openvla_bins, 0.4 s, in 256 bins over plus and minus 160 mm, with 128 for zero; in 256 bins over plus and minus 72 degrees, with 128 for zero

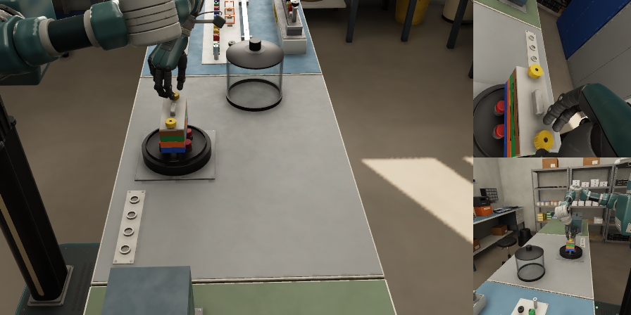R -157 -171 1234, 0 76 65, -51 56 -65, 30, tips 15 25 125, 24 69 125, 6 69 125, -10 40 66, -21 39 59. Base. Camera 832, 0 -76 -65

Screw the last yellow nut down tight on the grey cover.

128 127 129 127 61 71 78 128 128 128 128 128 128 128 128 128 128 128 128 128 128 128 128 128 128
